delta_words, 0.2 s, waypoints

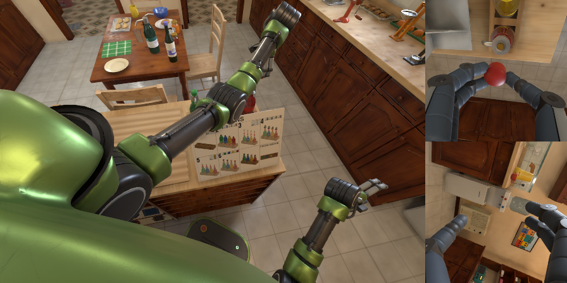R 600 638 162, 94 24 25, 13 -91 41, 80, tips 0 -49 145, 12 47 146, -12 48 146. L 223 475 666, 1 99 -11, -15 11 98, 19, tips 0 19 144, 12 -18 146, -12 -16 146. Base. Camera 785, -1 85 53, 100 1 0

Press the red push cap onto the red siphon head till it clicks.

R left 4 up 3 tipaway 0 open 1t500499500i500500500m500501500 L left 5 up 1 tipaway 0 close 14t500474488i500523490m500522491 B499500500
